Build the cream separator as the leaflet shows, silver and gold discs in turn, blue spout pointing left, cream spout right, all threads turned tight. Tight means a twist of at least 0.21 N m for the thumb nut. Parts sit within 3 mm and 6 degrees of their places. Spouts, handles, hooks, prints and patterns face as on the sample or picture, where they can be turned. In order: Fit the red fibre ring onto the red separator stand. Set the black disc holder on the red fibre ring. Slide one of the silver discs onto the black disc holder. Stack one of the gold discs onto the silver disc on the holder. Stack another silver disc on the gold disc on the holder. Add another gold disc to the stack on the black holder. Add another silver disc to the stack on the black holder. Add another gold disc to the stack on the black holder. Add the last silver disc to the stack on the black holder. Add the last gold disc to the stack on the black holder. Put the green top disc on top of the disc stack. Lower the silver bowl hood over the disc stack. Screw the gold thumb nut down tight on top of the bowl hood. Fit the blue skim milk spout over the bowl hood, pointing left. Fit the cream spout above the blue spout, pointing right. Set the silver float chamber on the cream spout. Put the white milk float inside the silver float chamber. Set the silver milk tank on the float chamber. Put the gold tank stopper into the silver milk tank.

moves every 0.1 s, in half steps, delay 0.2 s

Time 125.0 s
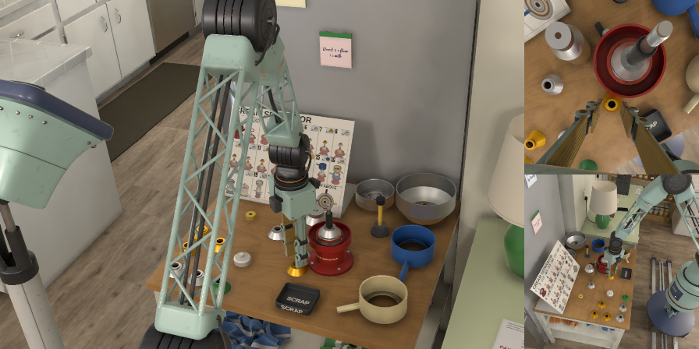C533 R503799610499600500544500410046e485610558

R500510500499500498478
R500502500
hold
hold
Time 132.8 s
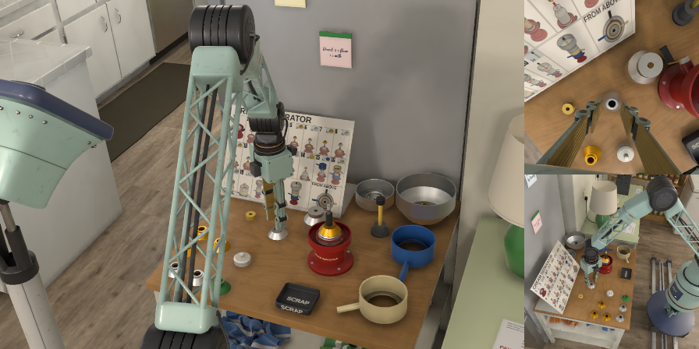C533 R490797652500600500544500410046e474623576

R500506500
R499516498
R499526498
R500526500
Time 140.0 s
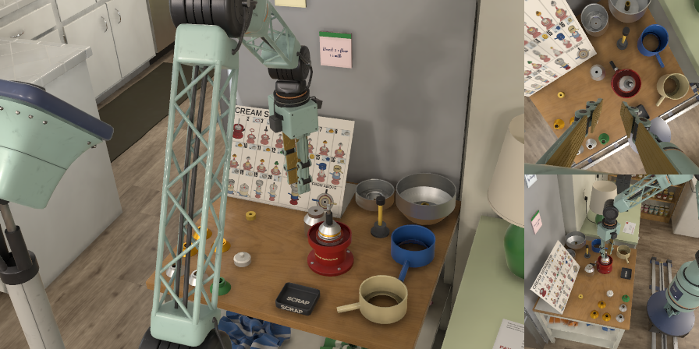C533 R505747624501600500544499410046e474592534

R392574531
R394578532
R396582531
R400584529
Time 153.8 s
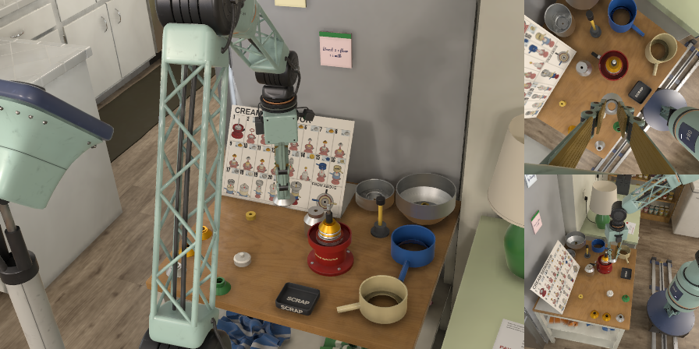C533 R501744614498600500504500400029e471587525

R604518512
R575536509
R541540505
R517534502
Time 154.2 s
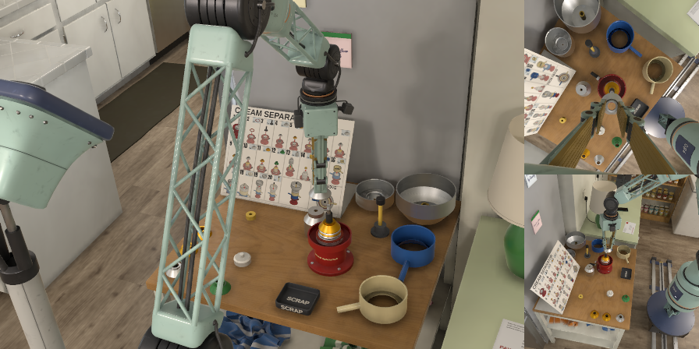C533 R524744616497600499504499400029e482591529

R504520500
hold
R500504500
hold
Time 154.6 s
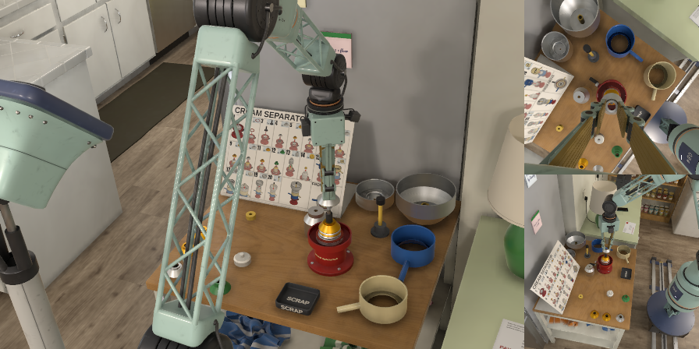C533 R527750617500600500504500400029e486594533

hold
hold
R500504500
R500510500
R500524500
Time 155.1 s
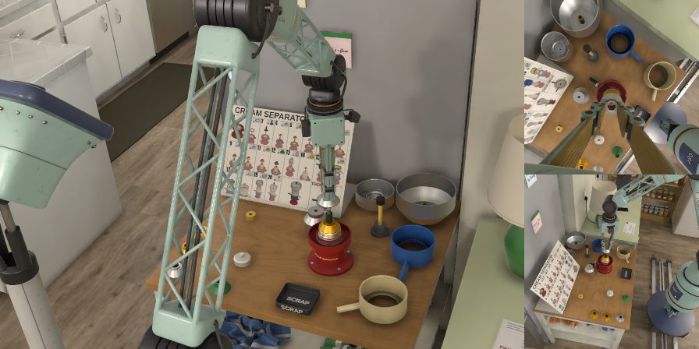C533 R527750617500600500504500400029e486594533

R500538500
R500554500
R498560501
R499560498
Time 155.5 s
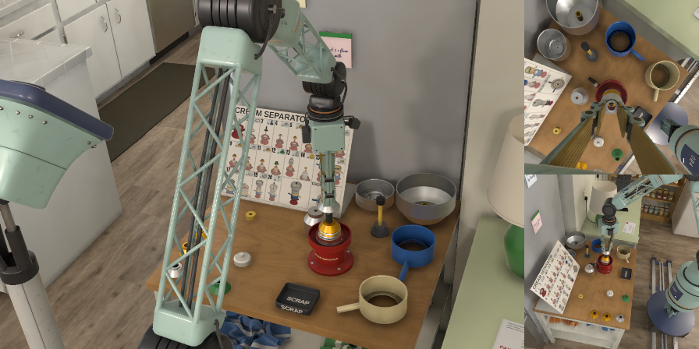C533 R527756617500600499504499400029e487596535

R500554500
R500538500
R500528500
R499514498
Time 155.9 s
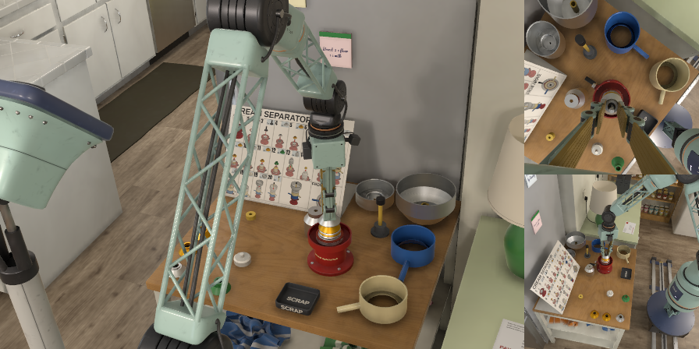C533 R527768617500600499504499400029e490600542

R500508500
hold
hold
hold
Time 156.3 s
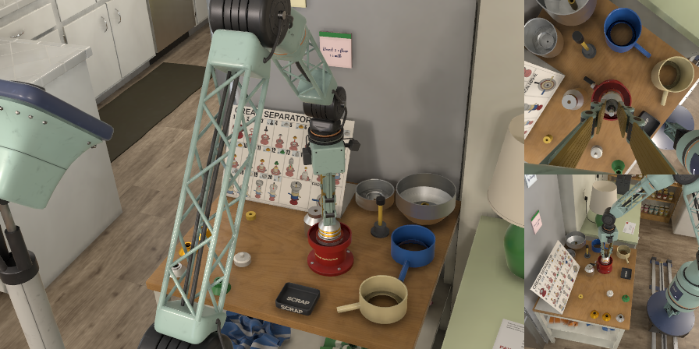C533 R527771617500600500504500400029e491601543

R500502500500500500513
hold
hold
hold
hold
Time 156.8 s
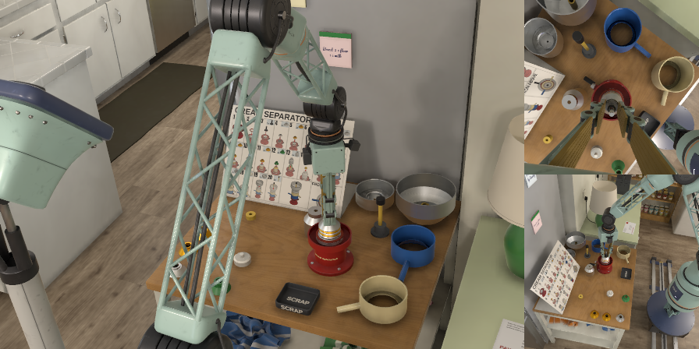C533 R527771617500600500504500400035e491601544

hold
R500494500
R500486500
R500460500
R500428500
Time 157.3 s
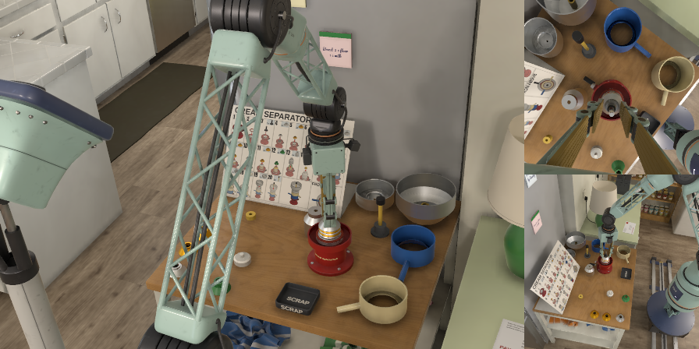C533 R527771617500600500504500400042e491601543

R498406501500500500504
R496406502
R480426509
R451452519498498501500
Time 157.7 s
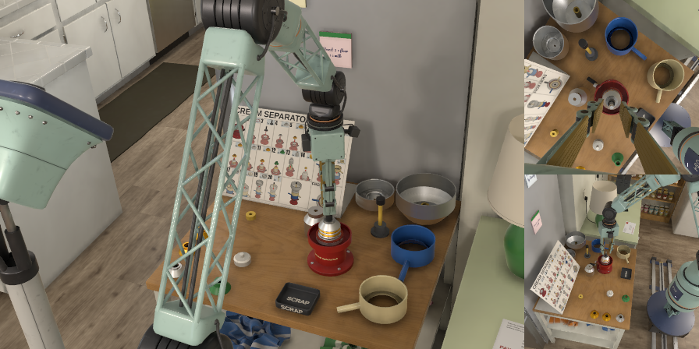C533 R527758617500600500504500400042e487596537

R417484536498494501500
R393508546500492500500
R380524551500492500500
R378534552501492502500
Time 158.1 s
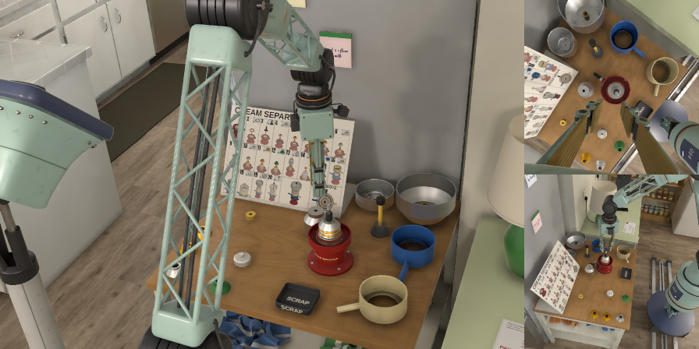C533 R518747621500600500506500400046e481593533

R378542552501492502500
R382548550502492504500
R382552550502492504500
R383554549502492504500
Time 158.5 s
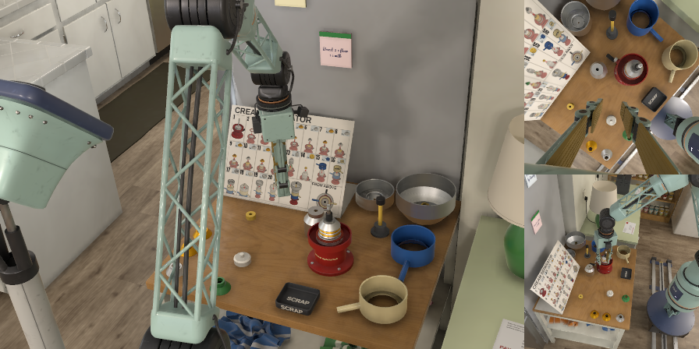C533 R494753631502600499511499401046e470596541

R383556549502492504500
R385560548502492504500
R388564549503494505500
R389570546503494505500
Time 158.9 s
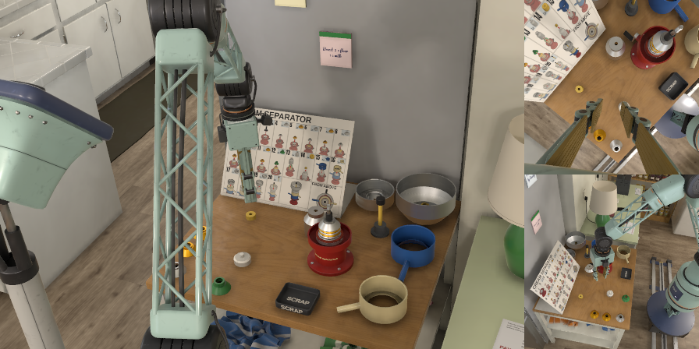C533 R470764641502600499517499401046e459602553

R392574544502492504500
R397580544502492504500
R410582539504494503500
R430580531505496504500
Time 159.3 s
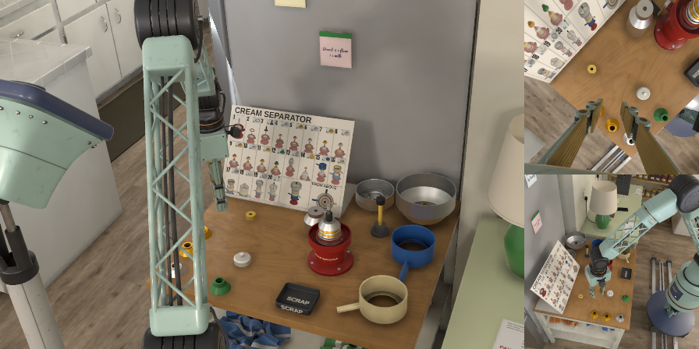C533 R447777650501600499521498402046e448611566

R453568518
R478552510
R493532504
R501516502
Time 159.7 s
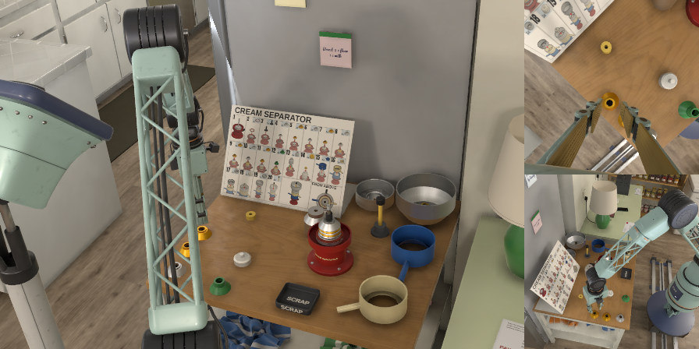C533 R432793657501600499525498403046e439622577

R501506502
R500502500
hold
hold
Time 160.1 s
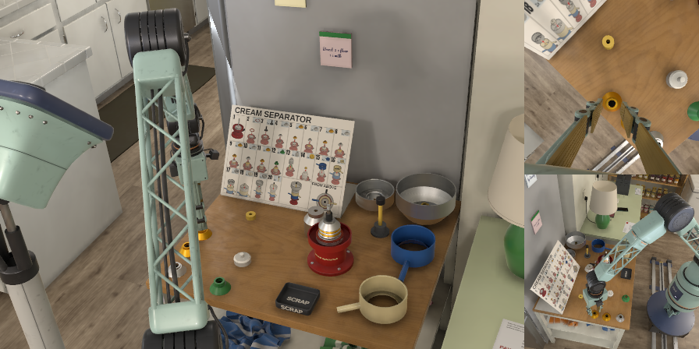C533 R432797657500600500525500403046e439624579

hold
R500506500
R500514500
R502524499
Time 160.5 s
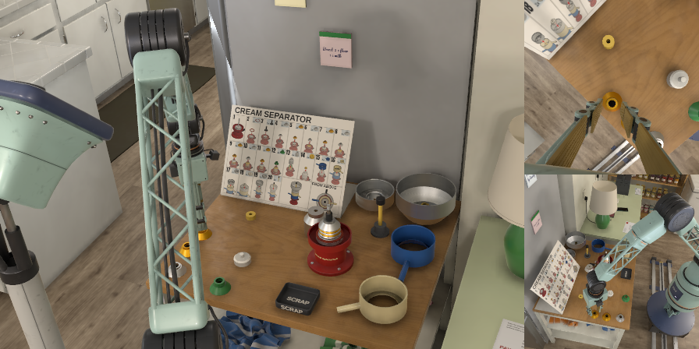C533 R432797657500600500525500403046e439624579

R502528499
R500522500
R500512500500500500478
hold
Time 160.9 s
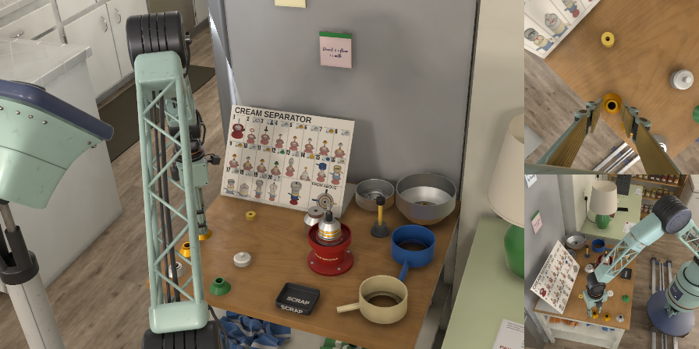C533 R432802657500600500525500403046e439627581

R500500500
hold
hold
hold
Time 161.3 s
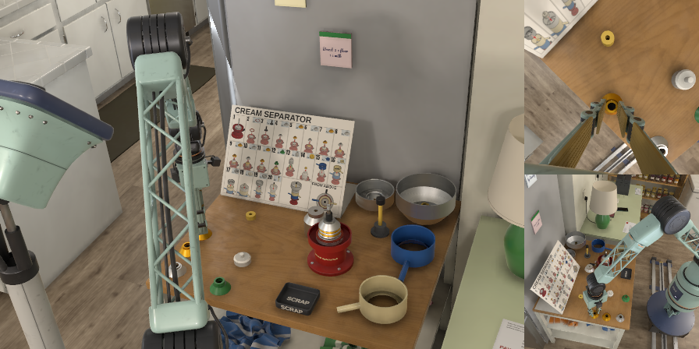C533 R432803657500600500525500403029e439627582

R500500500500500500494
R500492500
R504480498
R517450493
R535426486
R561408474
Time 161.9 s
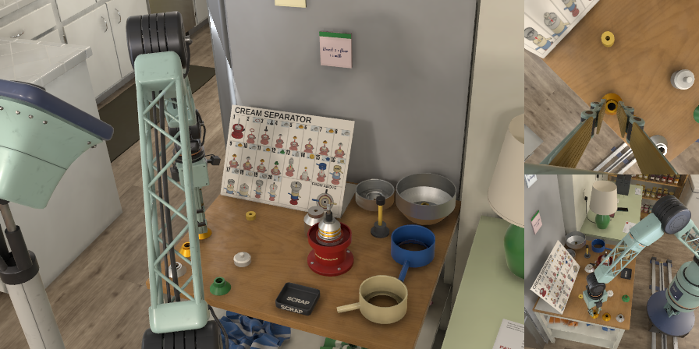C533 R432801657500600500525500403029e439626581

R580408466
R591412462
R596416460
R601420459
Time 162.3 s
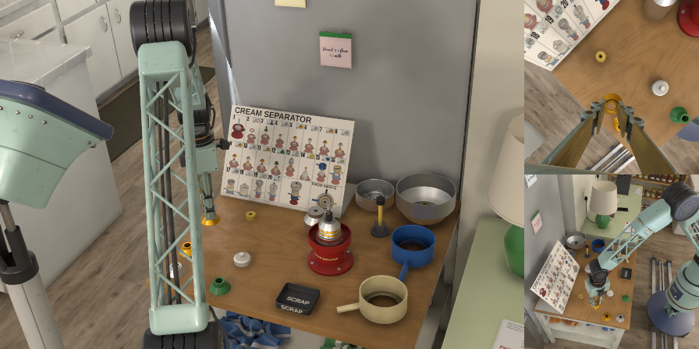C533 R443784653499600502525502403029e446615569

R602422457
R603426456
R605430455
R608434456
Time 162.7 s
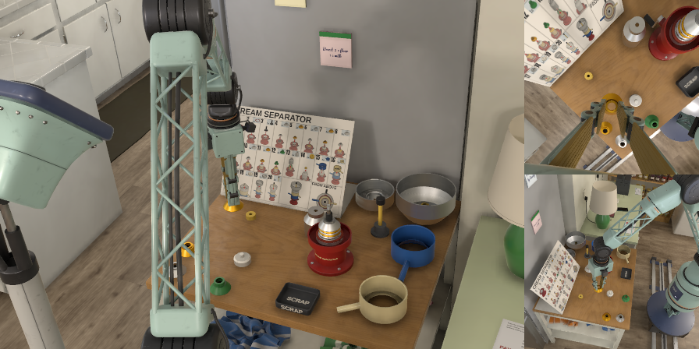C533 R463767644498600501525502403029e457604556

R610436455
R611440454
R613444453
R615450452
